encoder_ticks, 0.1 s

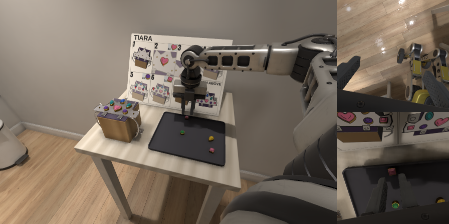R joints 96 73 -105 96 -89 81 -110, 427 -408 809, 0 0 -100, -73 -68 0, 21. L joints 20 116 15 115 -50 109 -149, 259 362 1090, 0 0 -100, 0 -100 0, 110. Torso joints 305. Base. Head -39 39. Camera 106 -54 1189, 60 -49 -63, -63 -78 0
3139,2874,855,3136,1036,2965,791,21,2280,3371,2218,3360,1482,3286,351,110,305,0,0,2048,1605,2494

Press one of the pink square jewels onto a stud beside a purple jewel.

3153,2873,833,3138,1038,2956,794,22,2280,3370,2217,3361,1481,3285,352,110,306,0,0,2048,1606,2494
